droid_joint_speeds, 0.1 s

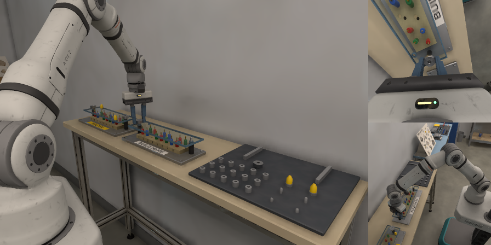R joints -42 40 85 0 54 143, 514 409 73, 0 0 -100, -98 20 0, 29. Torso joints 506. Base. Camera 48 -515 373, 58 76 -29, 80 -61 -1

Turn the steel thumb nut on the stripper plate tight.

[-0.01, 0.02, -0.03, 0.00, 0.01, 0.01, 1.00, 0.000, 0.000, 0.000, 0.00]
